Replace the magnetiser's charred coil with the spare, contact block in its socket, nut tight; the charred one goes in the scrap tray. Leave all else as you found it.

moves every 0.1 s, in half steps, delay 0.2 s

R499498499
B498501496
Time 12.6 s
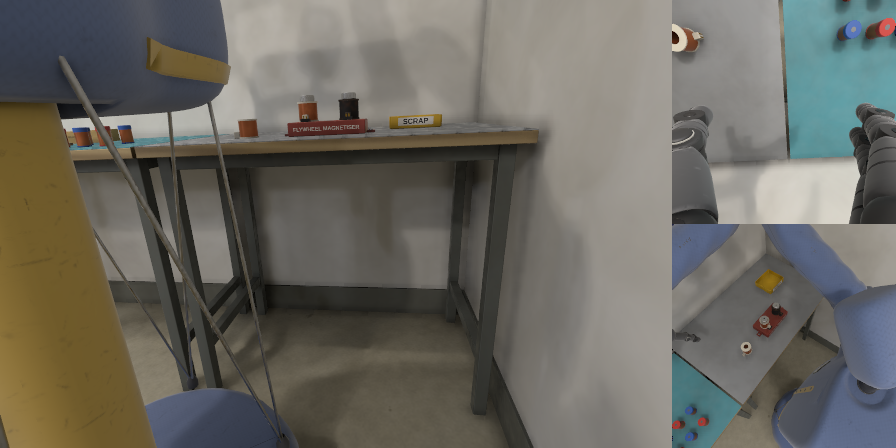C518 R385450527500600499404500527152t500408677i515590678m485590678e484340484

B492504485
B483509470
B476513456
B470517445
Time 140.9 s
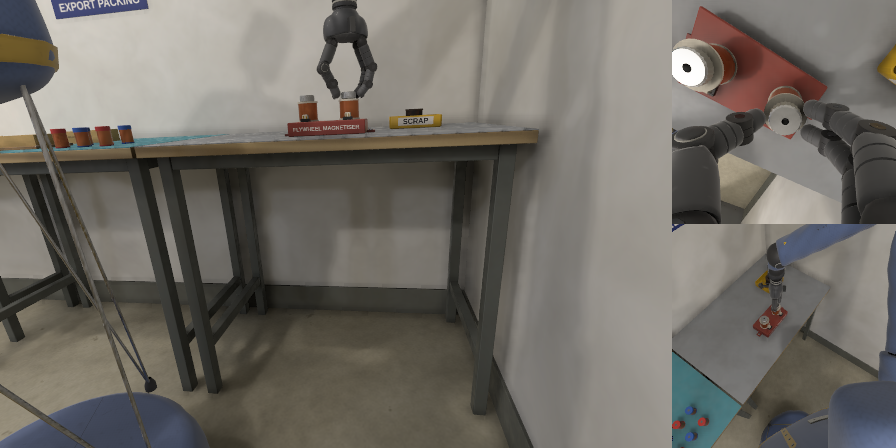C518 R507485480500600500595500531039t500469677i515530678m485530678e518329393

R497498500500548500500t500500499i500495500m500495500e535544483
R497498500500580500500t500505498i500497499m500497499
R497498503500594500500t500509497i500495498m500495498
R496498502500596500500t500514495i500493497m500493497
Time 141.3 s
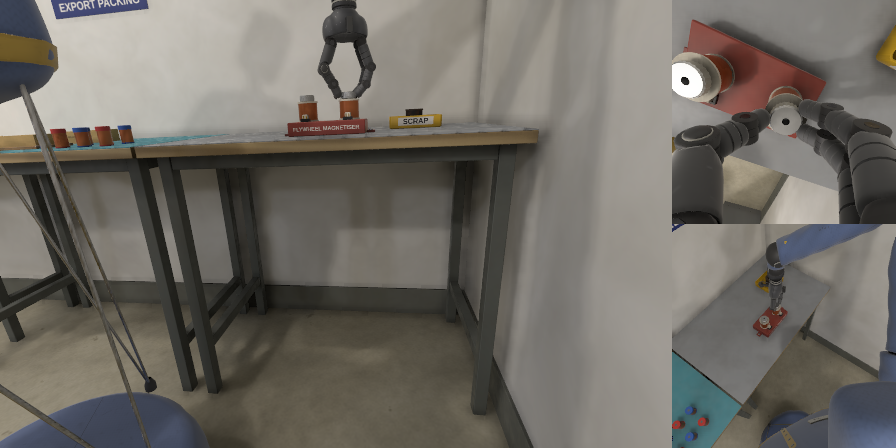C518 R507485480500600500599500513030t500473677i515525678m485525678e523335390

R497496503501596499500t500512496m500492497e521532492
R499496501501598499500t500512496i500492497m500491497
R499496501500598500500e517528494
R499496501501596501500
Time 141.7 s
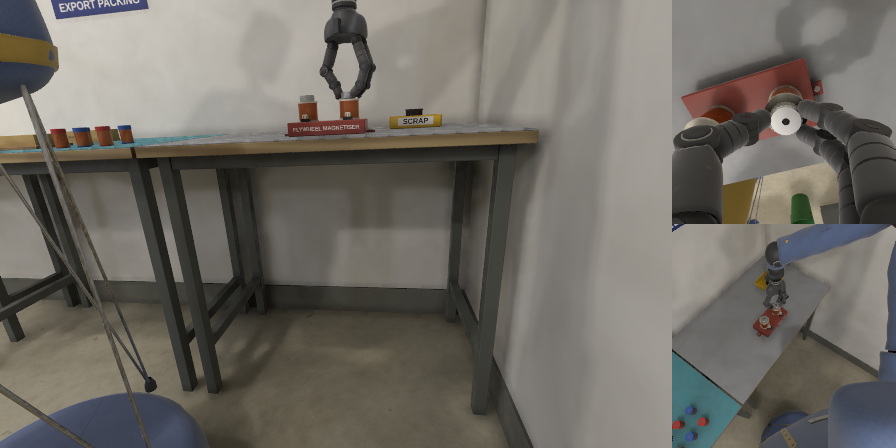C518 R507485480500600500583500444027t500475676i515524678m485525678e528342388

R500496500500596500500
R500496500500596500500e515530495
R500496500500596500500
R500496500500598500500e514528494
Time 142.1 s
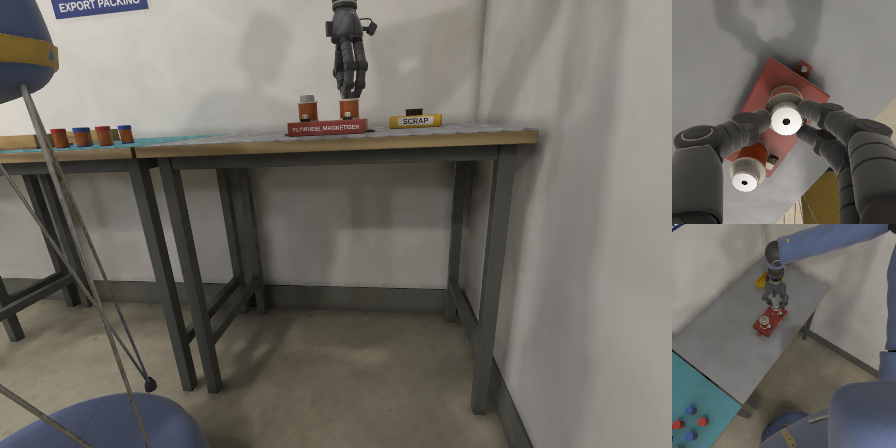C518 R507485481500600500515500401027t500475676i515524677m485525678e533350386

R500496500500596500500
R499496499500596500500
R499496499501596499500e512524492
R499496499500596500500
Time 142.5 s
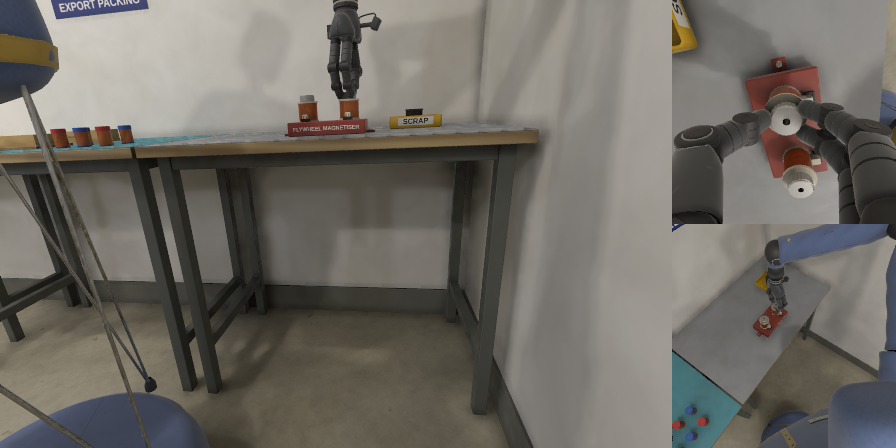C518 R508485481500600500452500412027t500475676i515525678m485525678e535354385

R499496499500598500500
R499496499500596500500e511524494
R497496497500596500500
R496496499500598500500
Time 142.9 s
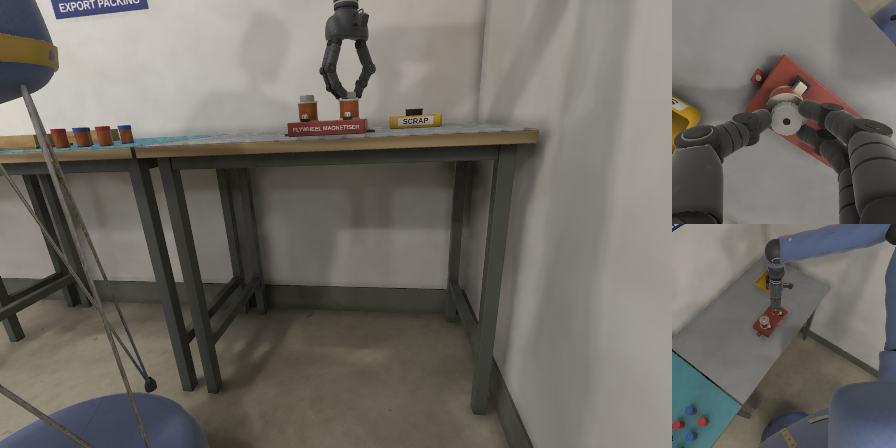C518 R508485480500600500405500467027t500475676i515525678m485525678e537360383

R496496499500596500500e510522493
R496496499501596499500
R496496499501596499500
R496496499500598500500e508520494
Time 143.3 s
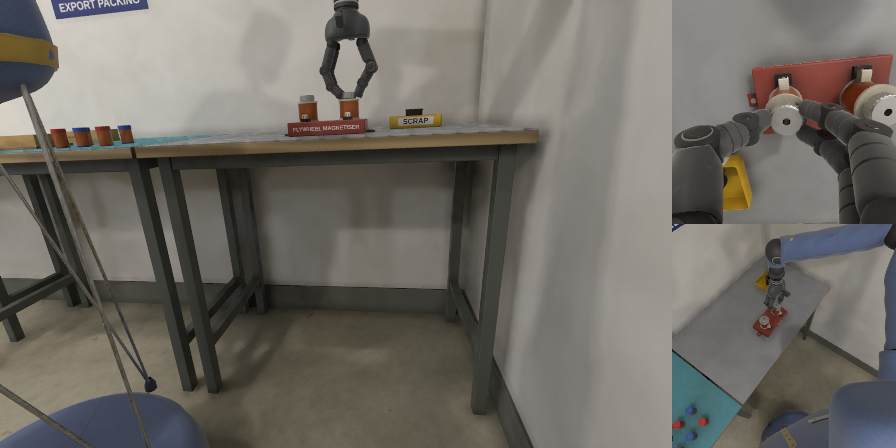C518 R508485480500600500408500539027t500475676i515525677m485525678e539364382

R496496499501598501500
R496496502500596500500
R496496502500596500500e506522500
R496496502500596500500
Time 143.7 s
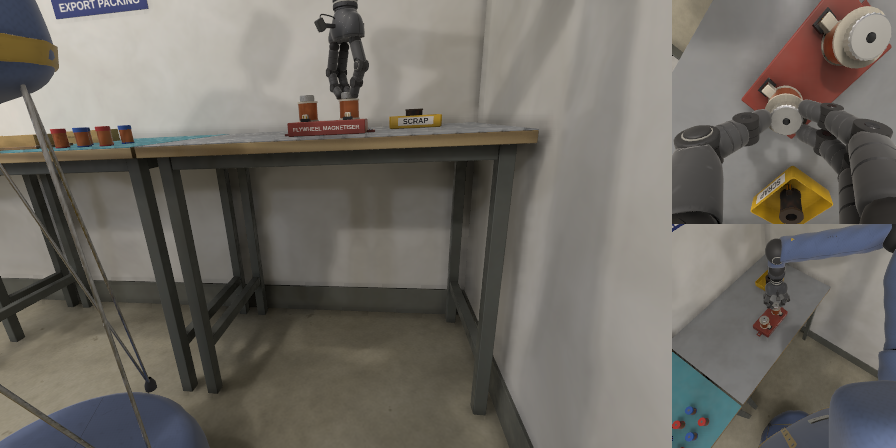C518 R507485479500600500458500591027t500475676i515525677m485525678e541369381

R496496502501596501500e506520497
R496496502501598501500
R497496500501586499500
R497496500501548499500
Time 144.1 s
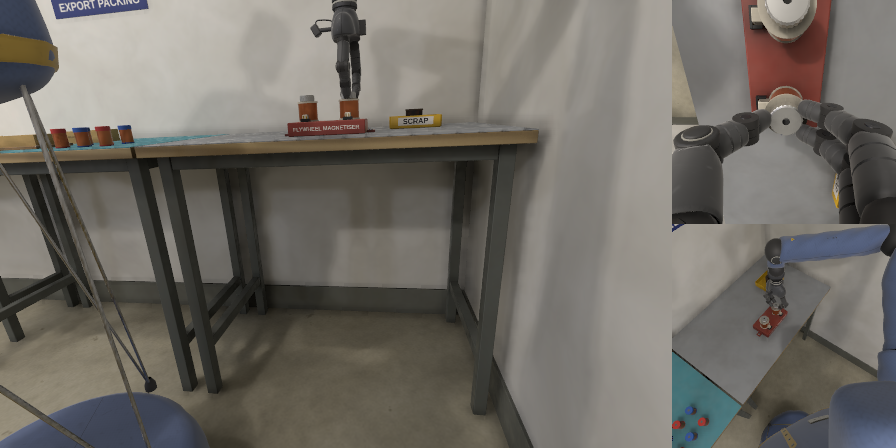C518 R507485479500600500530500595027t500475676i515524677m485525678e542373381

R497496500500514500500
hold
hold
R497496500500490500500t500507498i500495499m500494499e494474500
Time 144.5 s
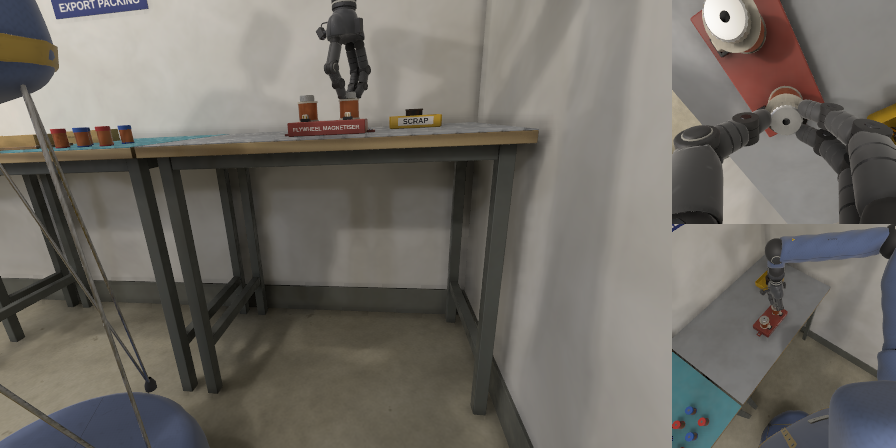C518 R507485480500600500565500576027t500475676i515524677m485525678e542375381

R497496500500476500500t500502500i500499500m500499500e490458502
R500496500501448499500t500499500i500501500m500501500
R500496500501422499500t500498500i500502500m500502500e496482499
R500498497499410499500t500497500i500504500m500504500
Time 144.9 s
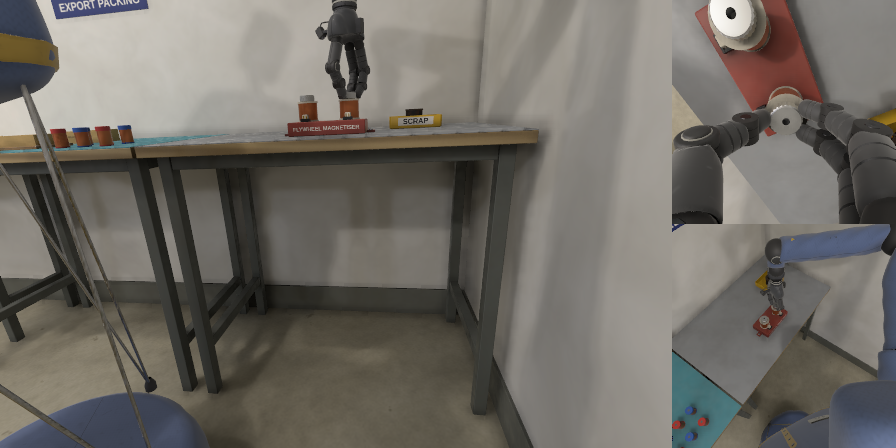C518 R507485480500600500558500581028t500474677i515525678m485525678e541370381

R499496499499408499500t500497500i500504500m500505500e493482504
R499498501500406500500m500503500
R499496501500406500500t500498500e494484503
R500496500500406500500i500501500m500501500
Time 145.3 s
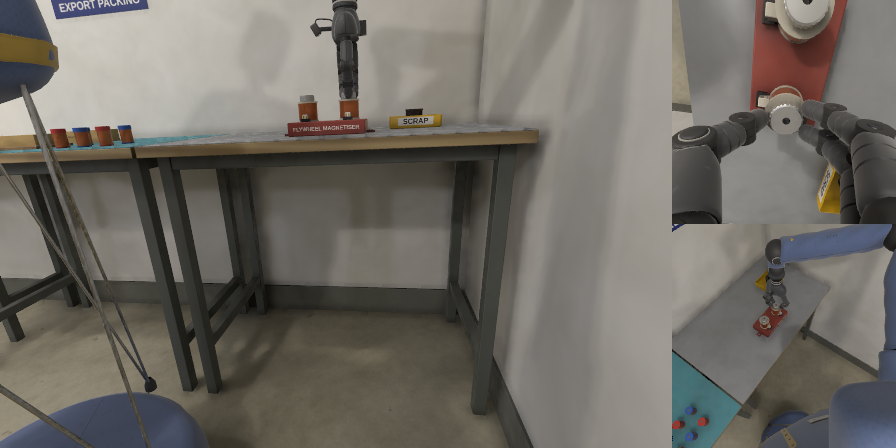C518 R507485479500600500498500600036t500470677i515529678m485529678e540366381

R500496500499406499500t500499500e493482504
R499498499499404499500t500499500i500501500
R497496503500408500500
R499496501500412500500
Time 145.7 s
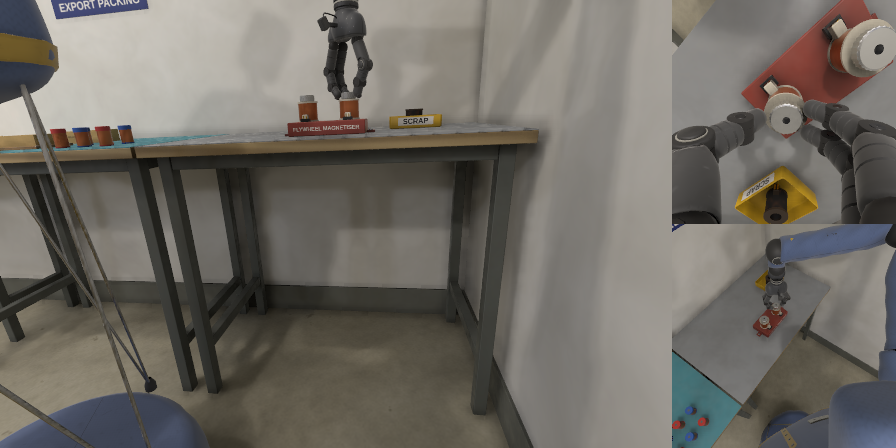C518 R508485480500600500432500574039t500468677i515530678m485531678e538361382

R499498501501412499500
R496498502501408499500
R496498502499404499500
R496496502499404499500e489480512
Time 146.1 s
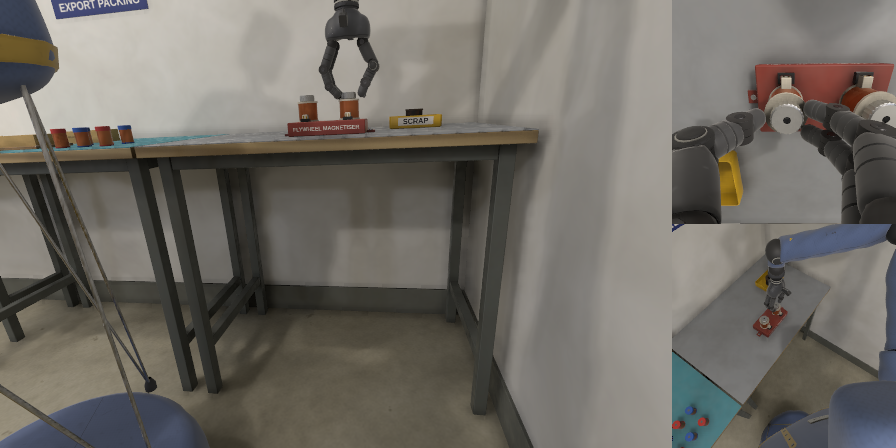C518 R508485480500600500401500514041t500468677i515531678m485531678e537358383

R496496502500404500500
R496496502500402500500e489478506
R497498500500402500500
R496496502501402499500e486476509
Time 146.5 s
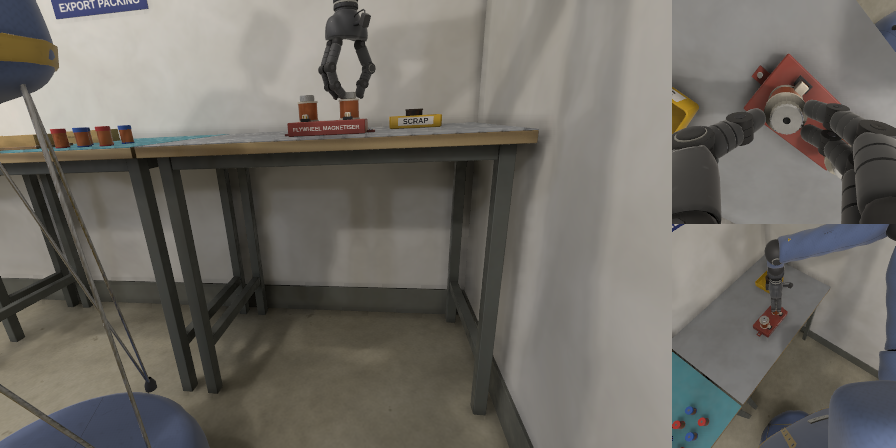C518 R508485481500600500418500443041t500468677i515531678m485531678e535354384

R494496500501404499500
R496496499499404499500
R496496499499404499500e485476510
R496498502500404500500
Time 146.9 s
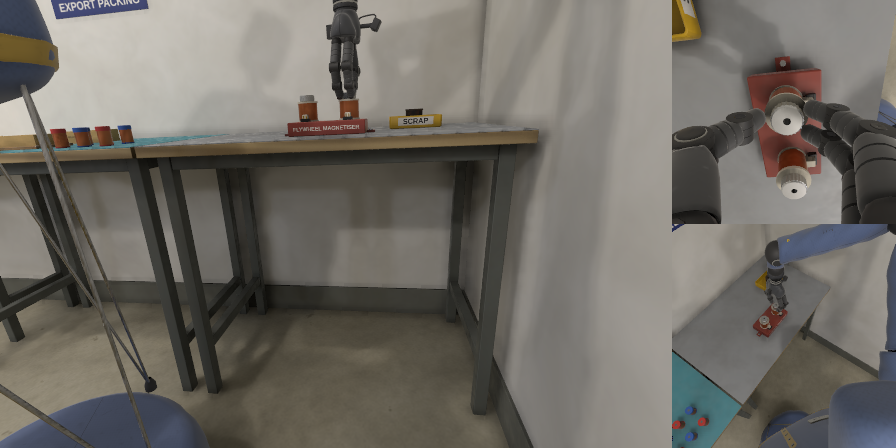C518 R507485481500600500477500403041t500468677i515531678m485531678e532348386

R496496499500402500500
R496496499500402500500e483476509
R497496497501404499500
R496496499501404499500
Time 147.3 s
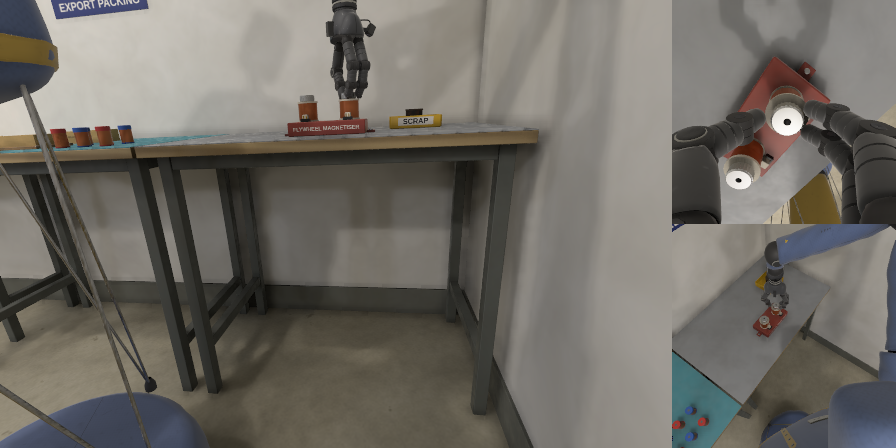C518 R507485481500600500549500413041t500468677i515531678m485531678e528342388

R497498497499404499500e481474512
R497496497499402499500
R496496499500402500500
R497496497500404500500e478476512
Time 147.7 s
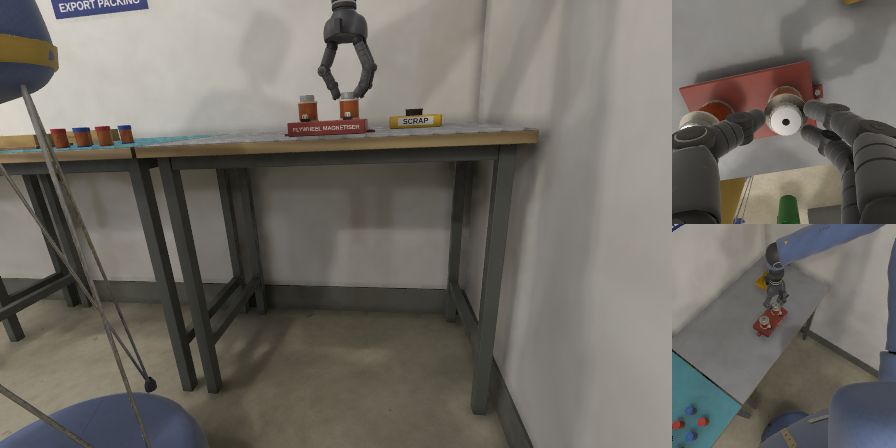C518 R507485480500600500595500469041t500468677i515531678m485531678e523336390

R497498497500430500500
R499496499500468500500
hold
hold
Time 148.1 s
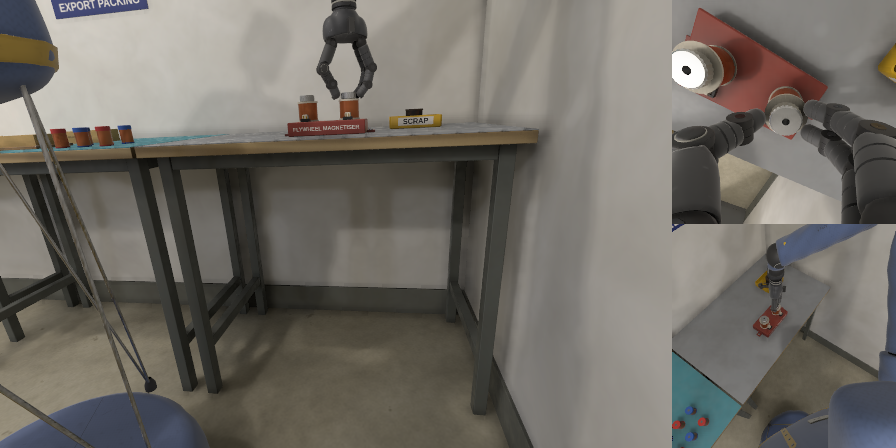C518 R507485480500600500593500536041t500468677i515531678m485531678e518330393

Rt500502500m500499500
R496498499t500506500i500495500m500495500e509512503
R496498499499504499500e515520498
R497498500500508500500t500506500m500495500e520526494
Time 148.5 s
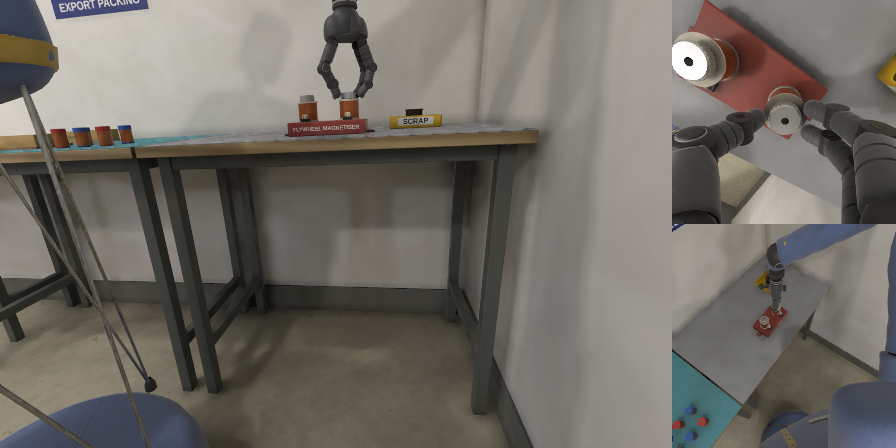C518 R507485480500600500593500537040t500468677i515531678m485531678e518330392

R497498500500518500500t500501499i500495500m500495500e527534489
R497498500500550500500m500501500e535546486
R497498503500582500500t500507498i500497499m500496499
R497498500500594500500t500518494i500490496m500488496
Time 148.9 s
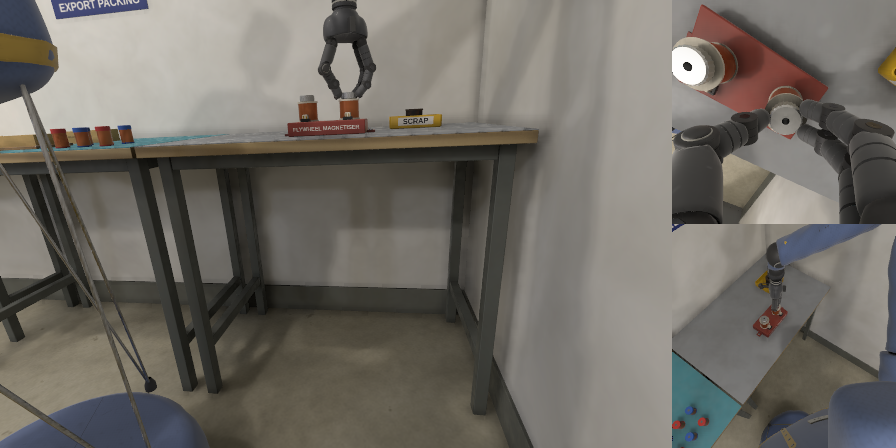C518 R507485480500600500595500531031t500473677i515526678m485526678e522334391

R497496500501598499500t500526490i500483494m500481494
R499496501500600500500t500527488i500481493m500479492e520532494
R499496501500598500500t500525490i500482494m500481493
R499496501500598500500t500523491i500484495m500482494
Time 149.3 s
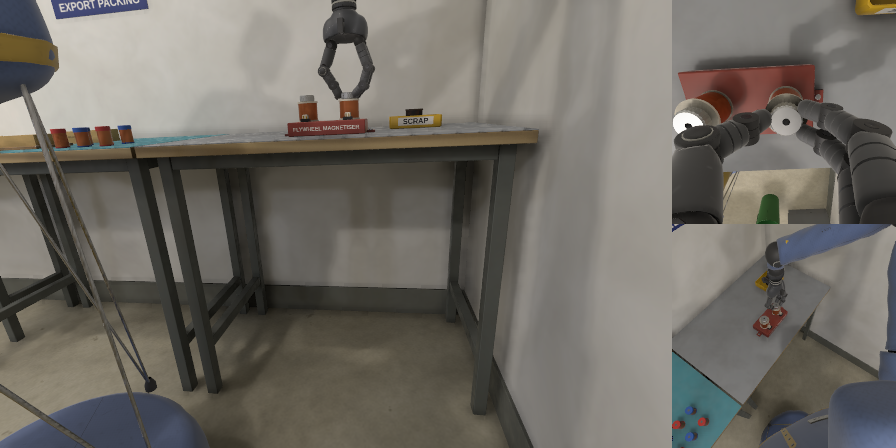C518 R507485480500600500594500465026t500475676i515524677m485525678e528342388

R500496500500598500500t500522491e517530494
R500496500500598500500t500521492i500485495m500483495
R500496500500598500500i500486495m500484495
R499496499500600500500t500520492e514530494
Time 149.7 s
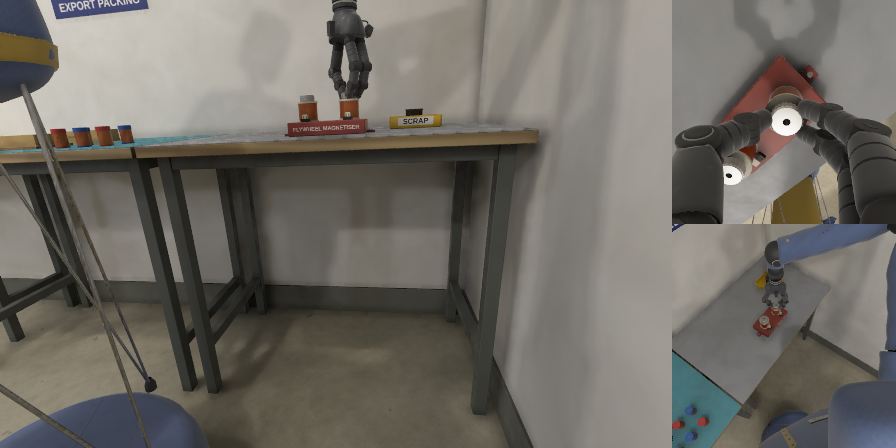C518 R507485481500600500544500410026t500476676i515524677m485525678e532348386

R499496499501600499500
R499496499501598499500t500519493m500485495e512526492
R499496499500598500500
R499496499500600500500i500487496
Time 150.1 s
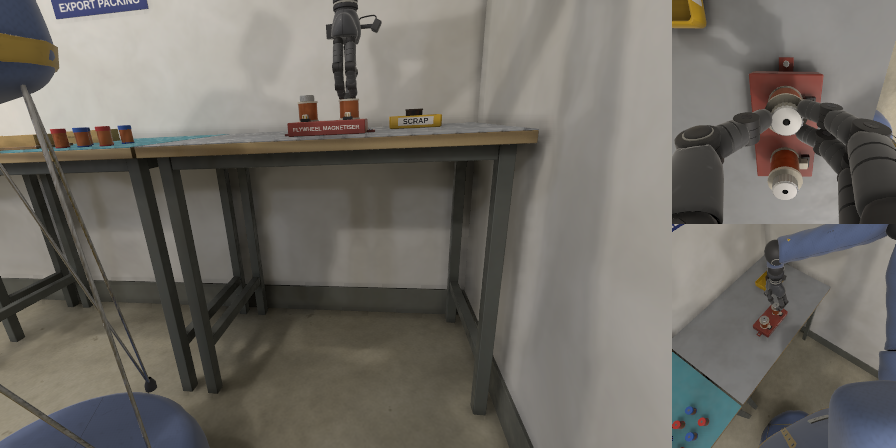C518 R508485481500600500471500404026t500476676i515524678m485525678e535354385

R499496499501598501500e512526492
R499496499503594500500
R497496500501594499500
R496496499500594500500e507524498
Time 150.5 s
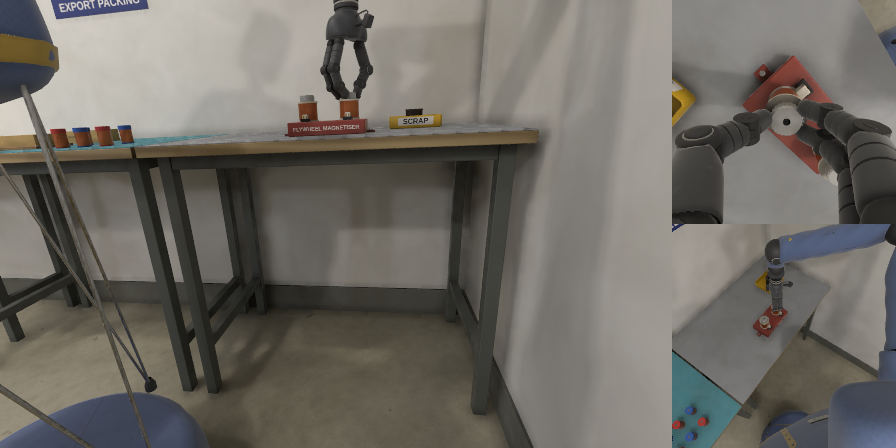C518 R508485480500600500413500450026t500476676i515524678m485525678e537359383

R497496500500594500500
R497496500500594500500
R497496500500594500500t500518493e508522497
R497496500500594500500
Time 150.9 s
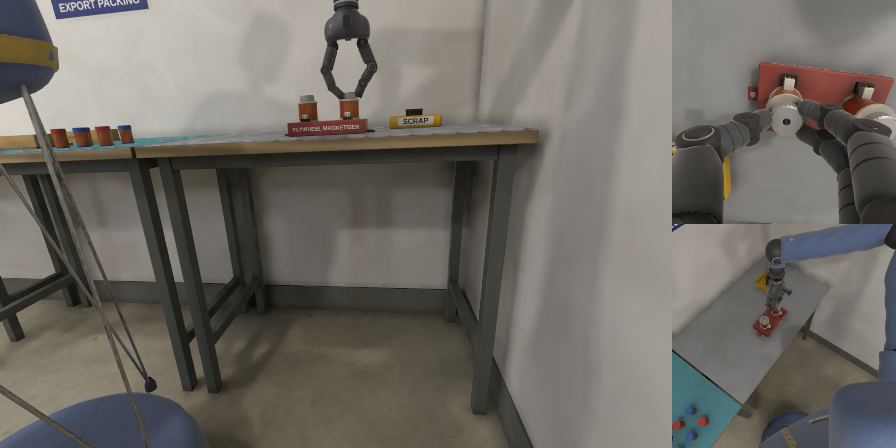C518 R508485480500600500402500519026t500476676i515524678m485525678e539364382

R497496500501594499500e507518496
R497496500501578499500
R497496500500542500500
hold
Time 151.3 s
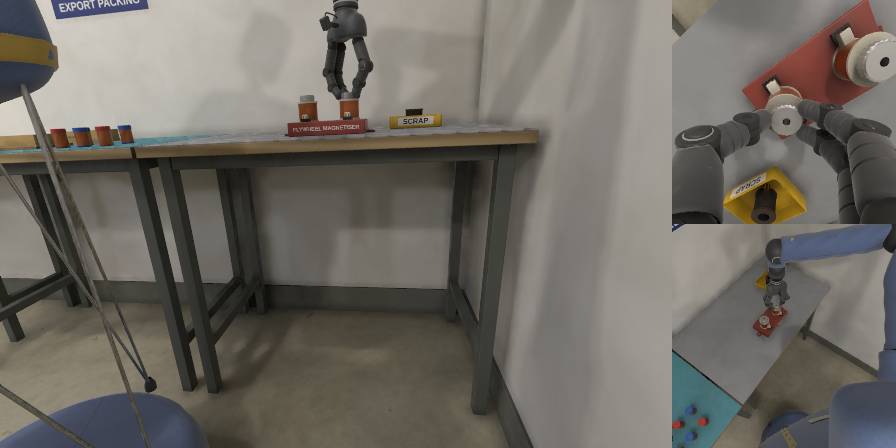C518 R508485479500600500438500578026t500476676i515524678m485525678e541368381

hold
R497496500500540500500
R496496502500572500500e504514498
R497496500500554500500
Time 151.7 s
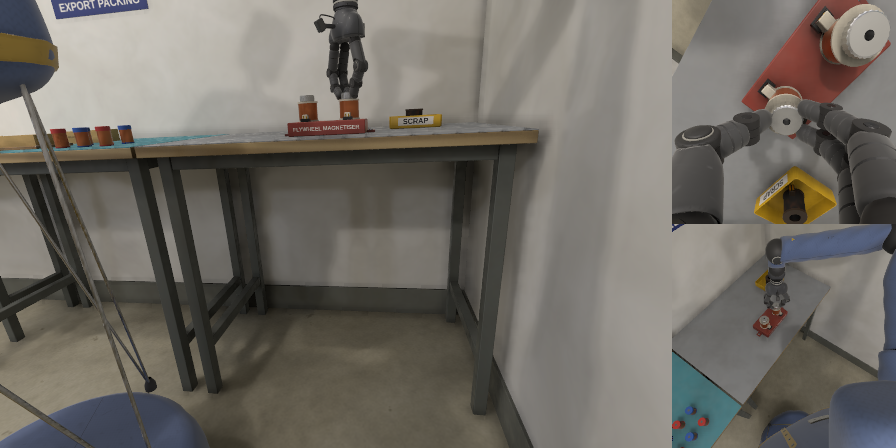C518 R507485479500600500453500588026t500476676i515524678m485525678e541370381

R499496501
hold
hold
R501496501501540499500e500500500
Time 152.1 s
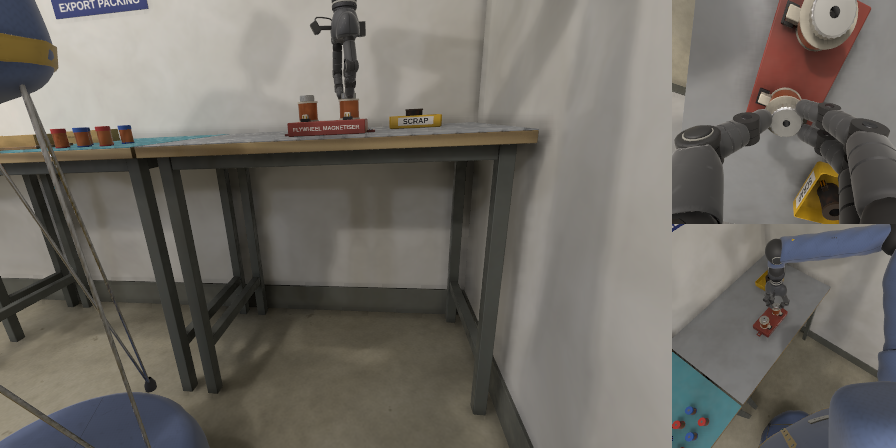C518 R507485479500600500485500599026t500475676i515522677m485526678e541371381

R501496501501572499500i500490496e494484503
R503496500500556500500
hold
hold
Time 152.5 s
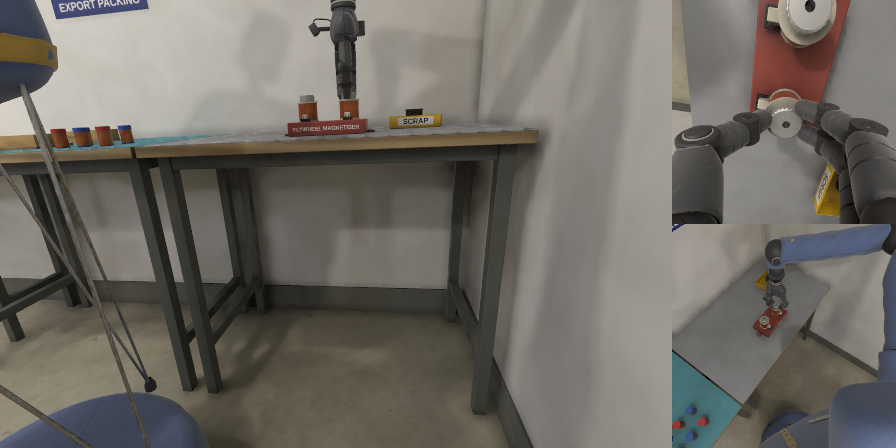C518 R507485479500600500516500599026t500475676i515522677m485526678e541369381

Rt500519493i500489496m500483494
R500496500499506499500
R500496500499538499500e500502503
R500496500500570500500
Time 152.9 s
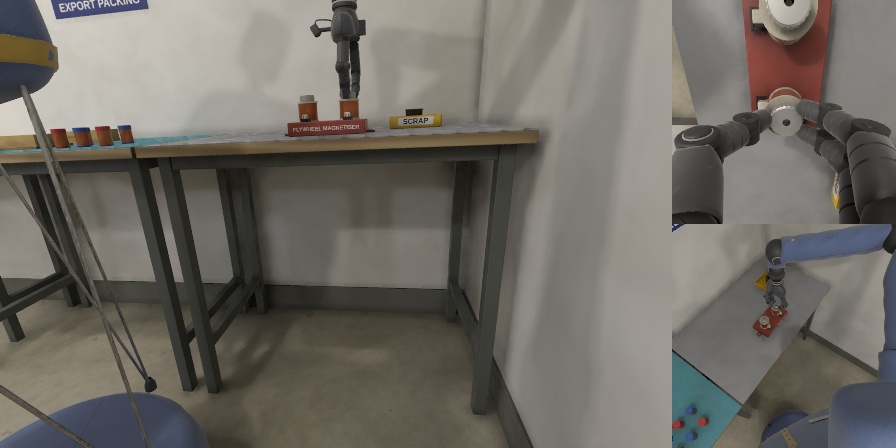C518 R507485479500600500520500598026t500475676i515523677m485526678e541369381

R500496500501556499500
hold
R503496497500506500500
hold
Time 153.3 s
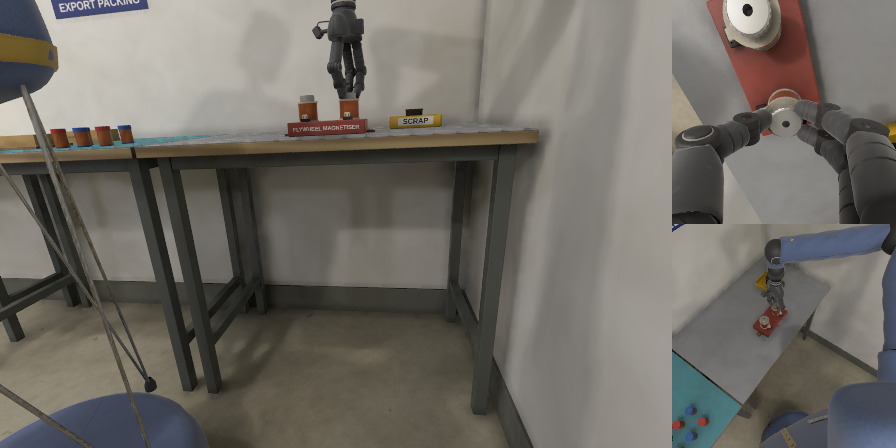C518 R506485480500600500551500586025t500475676i515520677m485526678e541371381

Rt500515495i500494498m500485495
Rt500506498i500498499m500494498e499492499
Rt500499500i500501500m500501500e494482503
Rt500498500i500502500m500502500
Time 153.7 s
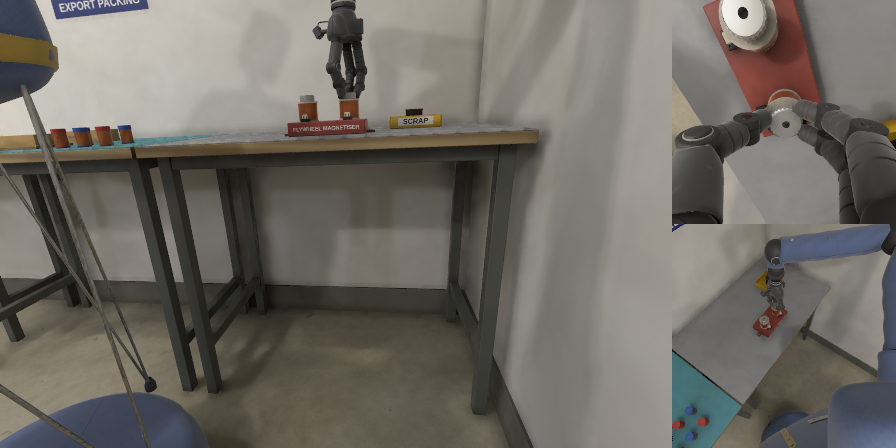C518 R506485480499600500552500585026t500475676i515520677m485527678e541371381

Rt500497500i500502500m500503500
R500498497t500497500i500502500m500504500
Rt500488500i500512500m500511500
Rt500482500i500523500m500518500
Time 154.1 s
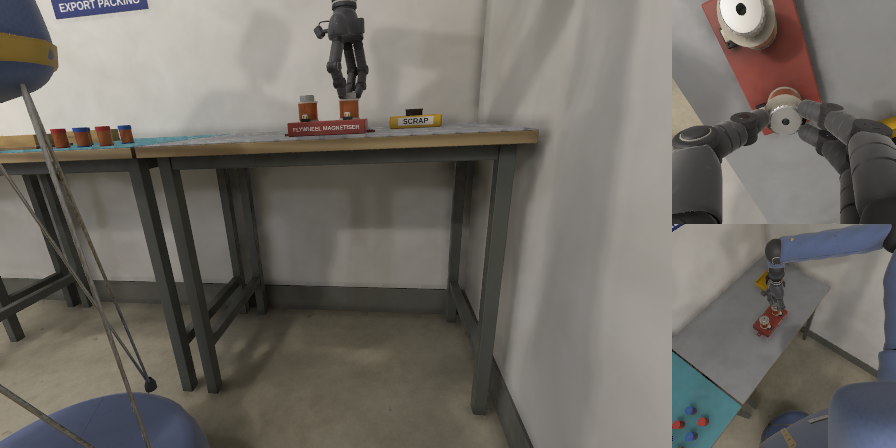C518 R507485480500600500553500585032t500472677i515525677m485529678e541368381

Rt500480500i500525500m500519500
Ri500515501m500512500
hold
Ri500501500
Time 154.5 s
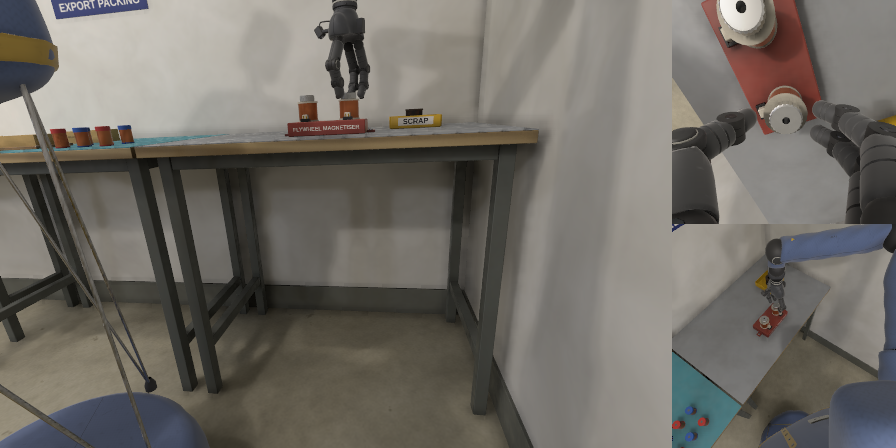C518 R507485479500600500553500585068t500455677i515545678m485545678e541368381

R497496500
R497486500e496488502
R497472500e493474499
R496452499e490460493
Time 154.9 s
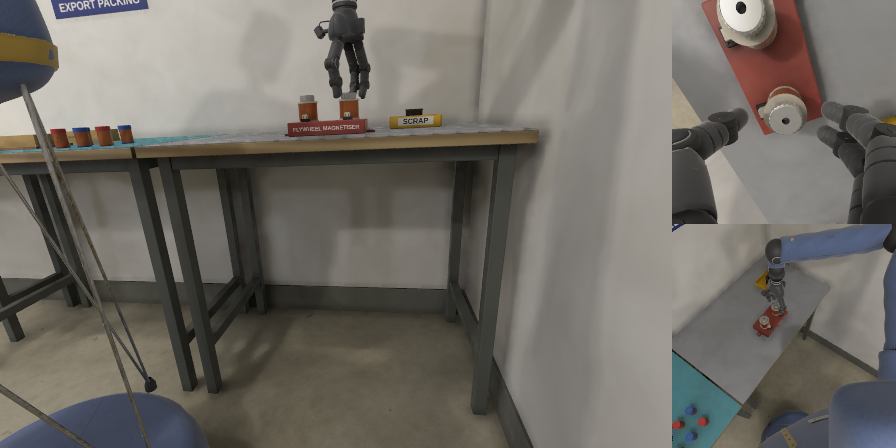C518 R507485480500600500553500585079t500448677i515551678m485550678e541368381

R494436497e481438494
R491418489e480430484
R485408481e485440472
R478418468e482436467
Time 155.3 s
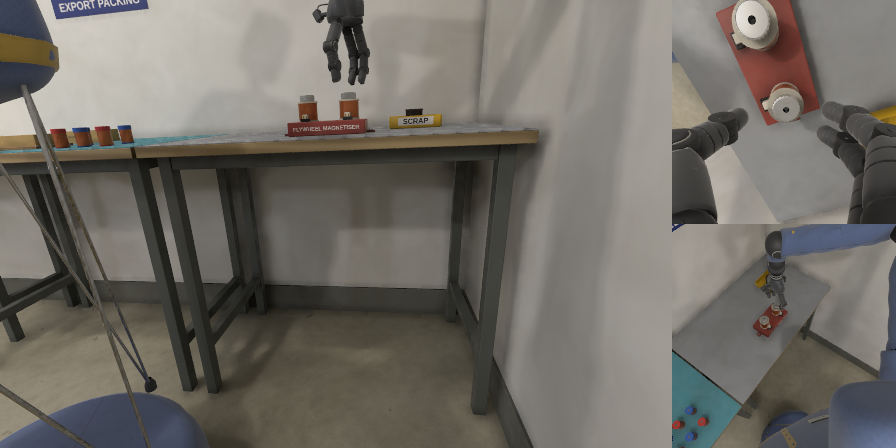C518 R506474479500600500553500585080t500448677i515551678m485550678e538358380

R470436459e482438467
R472454463e491462472
R478468474
R488484486
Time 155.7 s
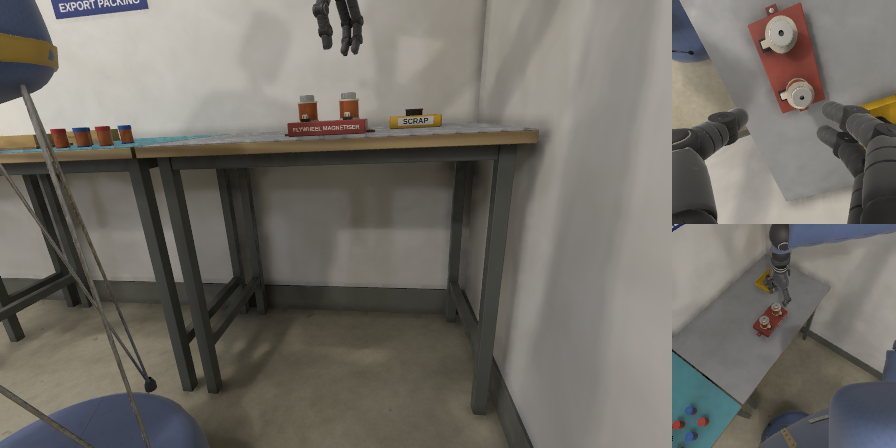C518 R502458472500600501553499585080t500448677i515551678m485550678e534343372

hold
hold
hold
hold
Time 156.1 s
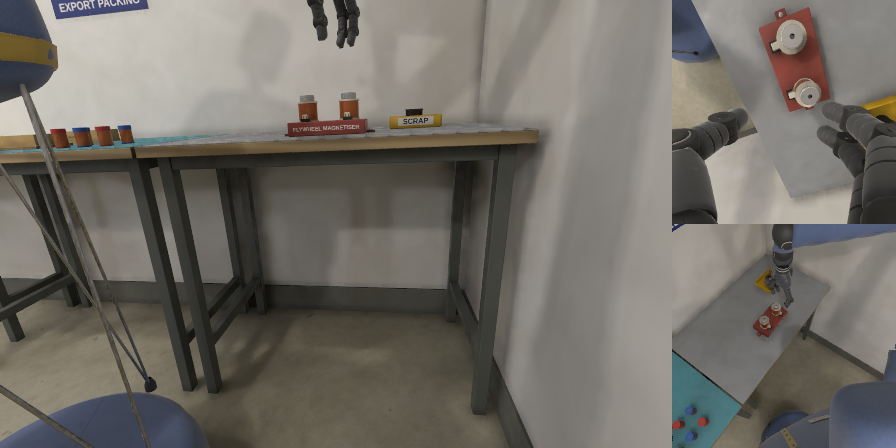C518 R500455469500600500553500585080t500448677i515551678m485550678e533340369

R496496499
hold
hold
R497498500
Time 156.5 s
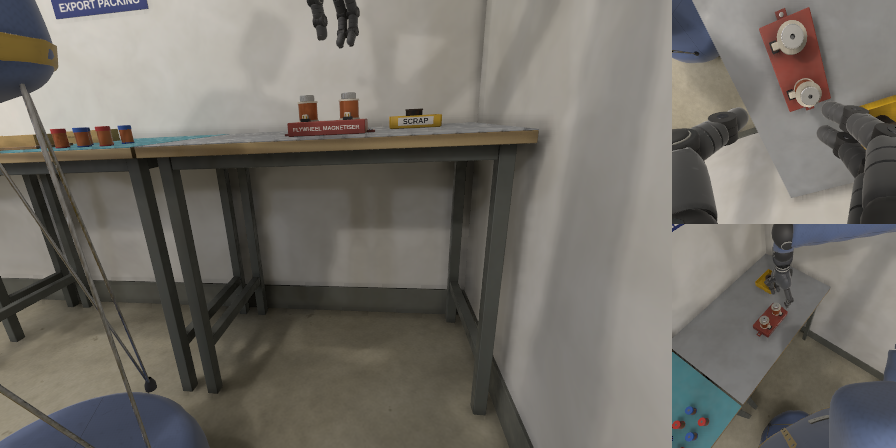C518 R500455469500600500553500585080t500448677i515551678m485550678e533340369

hold
hold
hold
hold
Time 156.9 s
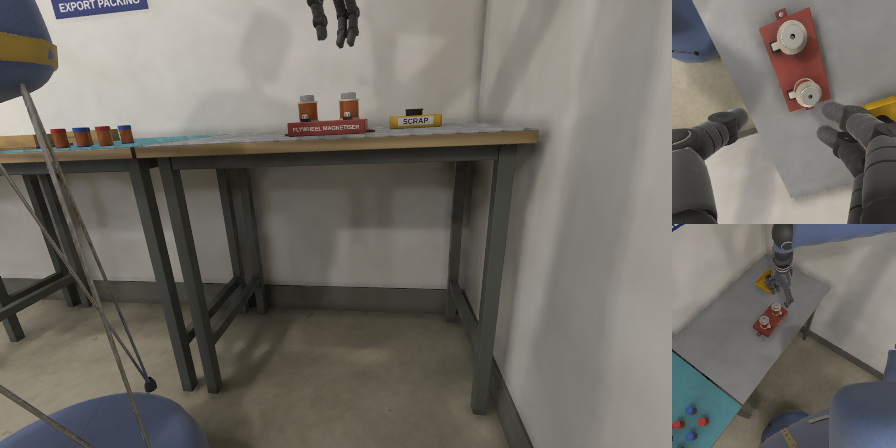C518 R500455469500600500553500585080t500448677i515551678m485550678e533340369

done
